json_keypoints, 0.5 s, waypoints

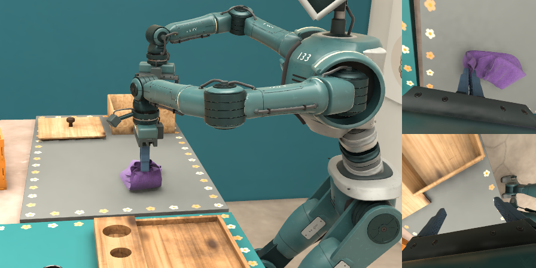R 513 -323 934, 0 0 -100, -100 3 0, 110. L 517 106 868, 1 -5 -100, 21 -98 5, 4. Base. Camera 411 1560 1412, -2 -95 -30, -100 1 4
{"right": {"points": [513.2, -323.5, 1054.3, 578.3, -325.1, 934.4, 448.4, -320.7, 934.2]}, "left": {"points": [516.0, 112.0, 987.6, 519.2, 94.3, 868.3, 514.1, 118.0, 867.2]}, "base": [0.0, 0.0, 0.000]}

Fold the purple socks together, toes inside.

{"right": {"points": [513.6, -322.6, 1053.5, 578.8, -324.2, 933.6, 448.9, -319.7, 933.4]}, "left": {"points": [525.8, 17.8, 997.7, 526.3, 5.9, 877.9, 524.9, 26.2, 877.6]}, "base": [-0.4, -0.4, 0.000]}
